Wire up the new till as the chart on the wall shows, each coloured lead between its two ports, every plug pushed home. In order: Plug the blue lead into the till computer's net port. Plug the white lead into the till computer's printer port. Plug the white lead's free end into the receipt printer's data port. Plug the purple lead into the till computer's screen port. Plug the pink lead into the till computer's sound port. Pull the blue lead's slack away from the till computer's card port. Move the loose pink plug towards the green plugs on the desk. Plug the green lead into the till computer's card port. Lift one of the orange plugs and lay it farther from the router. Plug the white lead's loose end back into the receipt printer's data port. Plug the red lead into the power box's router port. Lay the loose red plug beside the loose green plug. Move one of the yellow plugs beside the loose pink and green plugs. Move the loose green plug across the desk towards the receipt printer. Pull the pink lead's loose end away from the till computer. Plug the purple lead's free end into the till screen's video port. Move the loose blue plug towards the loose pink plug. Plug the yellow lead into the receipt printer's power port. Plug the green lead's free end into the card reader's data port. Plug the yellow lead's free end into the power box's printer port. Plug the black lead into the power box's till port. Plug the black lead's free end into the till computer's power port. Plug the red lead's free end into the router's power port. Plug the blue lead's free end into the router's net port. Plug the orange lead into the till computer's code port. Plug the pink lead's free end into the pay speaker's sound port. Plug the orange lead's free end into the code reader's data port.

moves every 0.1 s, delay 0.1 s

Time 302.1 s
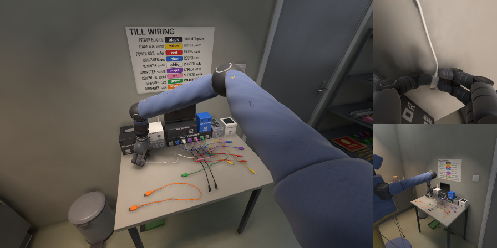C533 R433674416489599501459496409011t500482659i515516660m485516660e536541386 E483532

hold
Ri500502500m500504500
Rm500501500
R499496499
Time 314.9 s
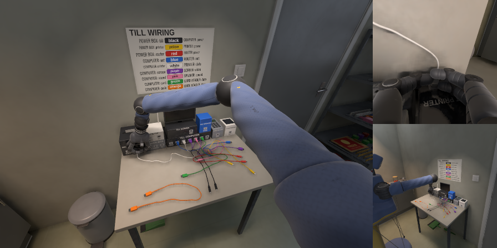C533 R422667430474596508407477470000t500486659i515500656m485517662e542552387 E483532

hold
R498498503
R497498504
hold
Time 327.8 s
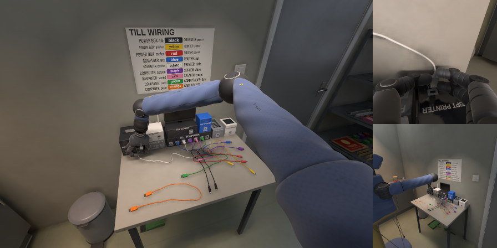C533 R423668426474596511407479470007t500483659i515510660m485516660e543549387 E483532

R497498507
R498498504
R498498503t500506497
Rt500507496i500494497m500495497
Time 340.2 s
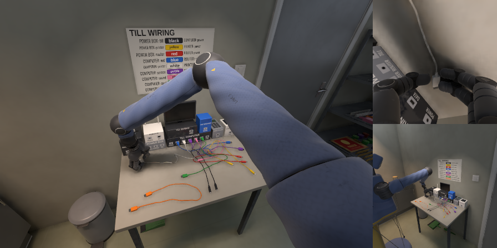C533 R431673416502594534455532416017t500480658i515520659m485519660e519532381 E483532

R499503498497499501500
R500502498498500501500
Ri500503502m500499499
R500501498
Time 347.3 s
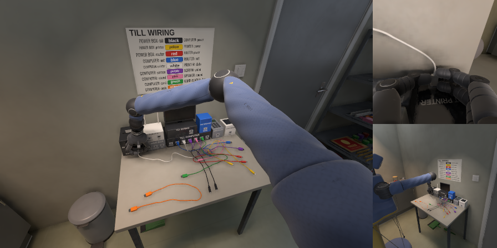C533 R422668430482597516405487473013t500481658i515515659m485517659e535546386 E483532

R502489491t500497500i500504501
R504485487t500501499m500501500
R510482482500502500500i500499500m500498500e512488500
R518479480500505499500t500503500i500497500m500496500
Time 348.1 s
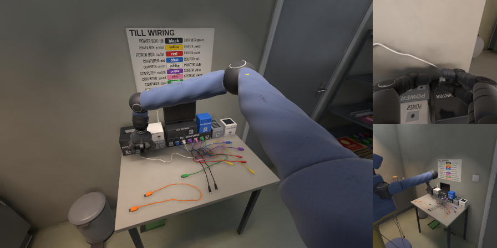C533 R437656420485597520402487488017t500480658i515519660m485520660e553538386 E483532

R558496497499520498500t500502499i500497499m500497499e539497498
R559498497499521498500t500499501i500500501m500500501e539499497
R560498497499522497500e539500496
R560497497499522497500t500499501e537501495
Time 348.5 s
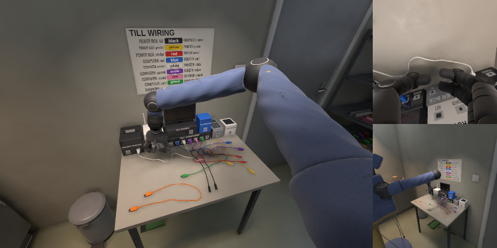C533 R462655419493597522402489517014t500481658i515518660m485518660e571536384 E483532

R559497497499521498500i500501500e539500493
R560498497500521498500e535490491
R560498497499521497500e530484490
R559497497499521497500e532487489
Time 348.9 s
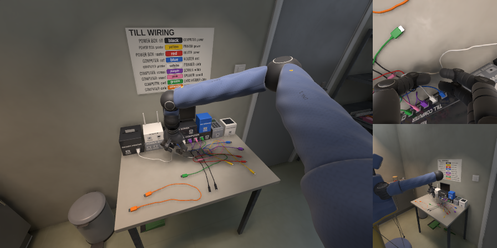C533 R487654418502597523412491546016t500480659i515519660m485518660e586532380 E483532

R559498497499521498500e535499489
R559498498499521498500e535493487
R560498498498522498500e530487486
R559496498498522498500e533491485
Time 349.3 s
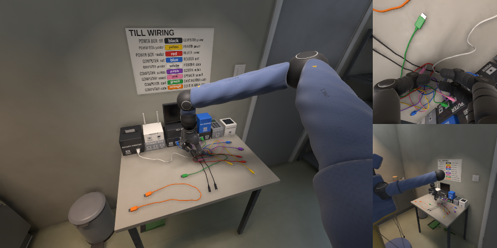C533 R513654417510598519430493571016t500480659i515519660m485518661e601527374 E483532

R559497497498521498500e537500484
R559498498499521498500e539505483
R560498498499521498500e538507482
R559496498499521498500e538508481
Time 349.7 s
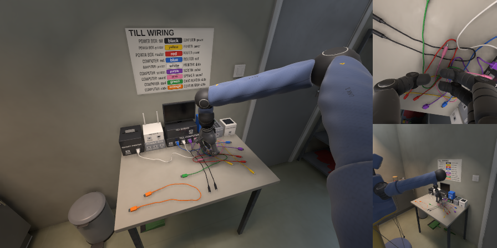C533 R538654416516598513456495589016t500480659i515519660m485518661e618528366 E483532

R559497497498521498500e537507480
R559497497498521499500e534505479
R558497498499520499500e528496479
R554497499499519499500e525495480
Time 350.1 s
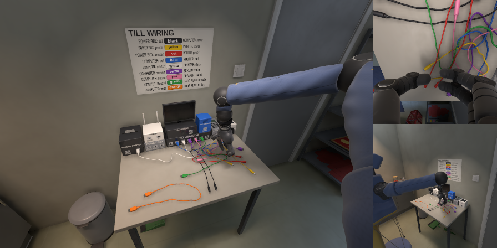C533 R564653414519598505485498599016t500480659i515519660m485518661e633529356 E483532

R546497498499517499500e522500483
R536497498499513499500
R523497499500508499500
R512498498500504499500
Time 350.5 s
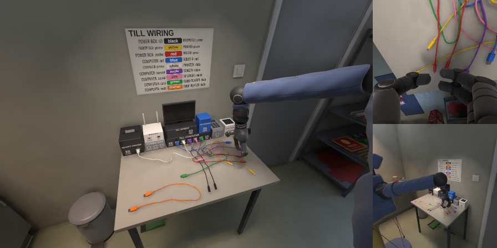C533 R582653414520598499507500600016t500480659i515519660m485518661e641529350 E483532

R504498498500502499500
R500498499
hold
hold
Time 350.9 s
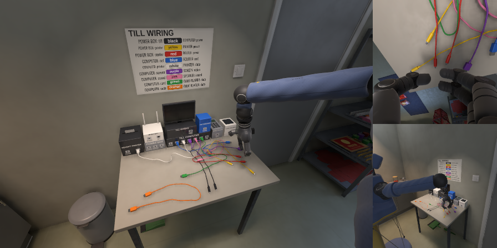C533 R584653414521598498510500600016t500480659i515519660m485518661e642529349 E483532

hold
R501505499501499501500
R503514499503498502500
R506525498505497504500
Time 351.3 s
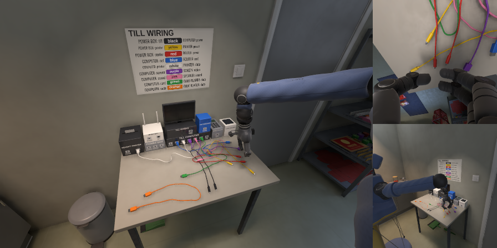C533 R585656414520598500508498600016t500480659i515519660m485518661e643531349 E483532

R508533498507497505500
R507533497506497505500
R505528498505498504500e517526488
R501520499e511521493
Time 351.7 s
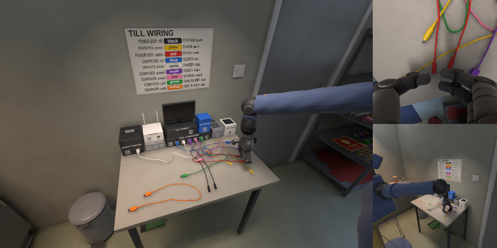C533 R587669414514599508505491599016t500480659i515519660m485518661e650541343 E483532

R500515498
R498509497
R497504493500501500500
R495501490497503501500
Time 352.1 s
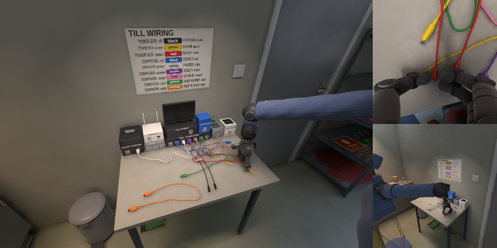C533 R587675413513599509505490599016t500480659i515519660m485518661e651544343 E483532

R492500487495505501500
R489500489494507500500
R488500492494508500500
R490499495496506500500
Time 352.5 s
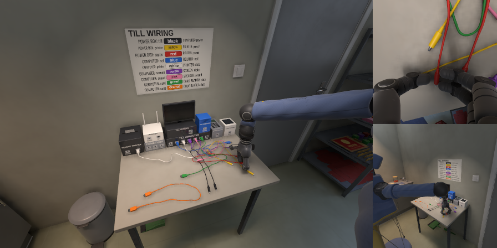C533 R583675409513599500515498599016t500480659i515519660m485518661e648544347 E483532

R494499497498504501500
hold
hold
hold
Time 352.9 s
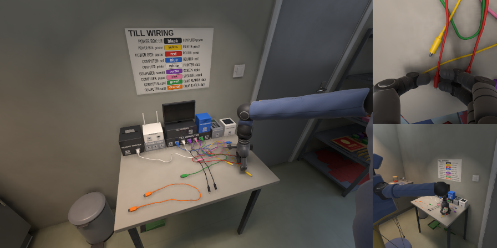C533 R582675408512599498518500598016t500480659i515519660m485518661e647544348 E483532

hold
hold
hold
hold
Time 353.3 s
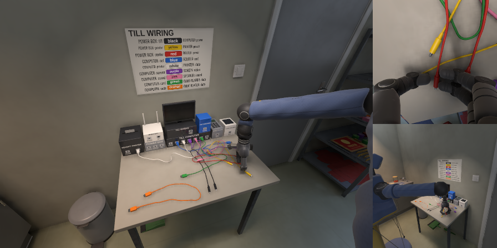C533 R582675408512599498518500598016t500480659i515519660m485518661e647544348 E483532

hold
R498498501
R497498502500500499500
R497499502
R497499501
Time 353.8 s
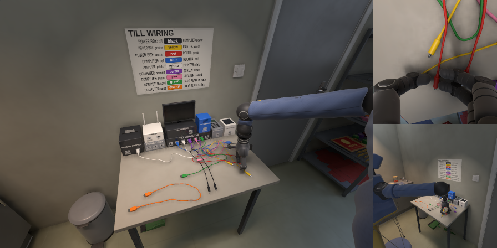C533 R581675409512599497518500598016t500480659i515519660m485518661e645544349 E483532

hold
hold
Rt500504500i500496501m500495500
Rt500505500
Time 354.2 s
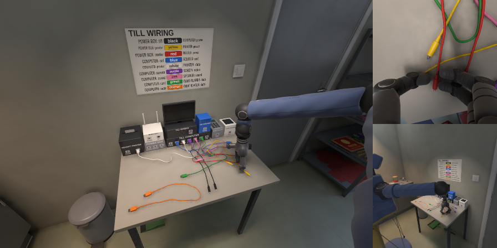C533 R581675409512599498518500598016t500480659i515518660m485518661e645544349 E483532

Rt500505500i500495500m500494499
R500499499t500504500i500495500m500494500
Rt500503500i500495500m500495500
Rt500499500i500495500m500500499
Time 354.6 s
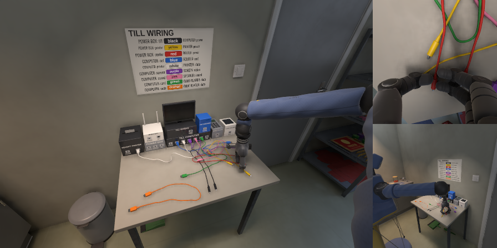C533 R581675409512599498518500598004t500486659i515513660m485512661e645544349 E483532

Ri500495500m500501499
Ri500494499
Ri500495500
Ri500495500
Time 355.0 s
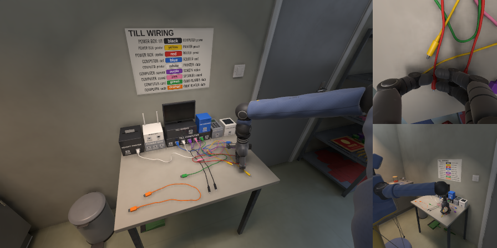C533 R581675409512599497518500598004t500484659i515508660m485513660e645544349 E483532

Rt500502499i500499499
Rt500504498i500499498m500497499
Rt500505498i500498498
hold
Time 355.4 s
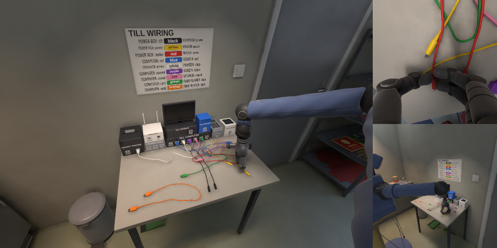C533 R581675409512599497518500598003t500485658i515507660m485513660e645544349 E483532

Rt500503499
Rt500503498m500496498
hold
R499498499t500505498i500496498m500495498
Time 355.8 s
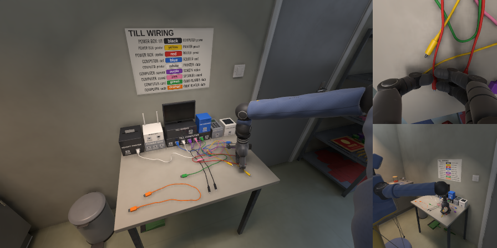C533 R581675409512599497518500598002t500485658i515507660m485513660e645544349 E483532

R499496499t500506497i500495497m500494497
R499492499t500507497e501497499
R498484498501498500500t500507496i500494497m500493496e502492497
R495475497501496499500t500508496
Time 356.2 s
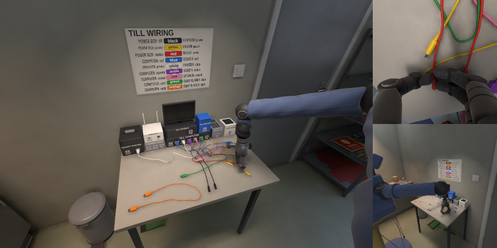C533 R581674409512599498518500598002t500486658i515507660m485513661e646542349 E483532

R491465495500492499500i500493496m500492496
R486459493499489498500t500509495
R479459492500485498500i500492496m500491496e492481503
R471462493500481498500t500510494m500491495
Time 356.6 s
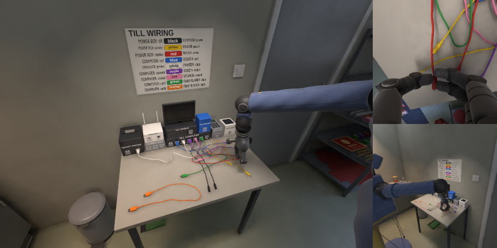C533 R576660408514599500505499600002t500486659i515507660m485513661e645536348 E483532

R462467495500478499500i500492495m500490495
R456472496499477499500t500511494i500491495e473474516
R453477497499477500500e467467517
R451478497499477500500t500512493m500489494e468472516
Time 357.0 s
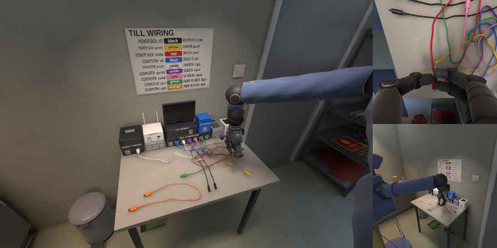C533 R560647406515599505473499596001t500486659i515506660m485513661e634524354 E483532

R451480497500477500500i500490494m500488494e471482515
R450482498500476500500e469486516
R449487499500476501500t500513492i500489494m500487493e468488516
R449493499499476501500e468491516
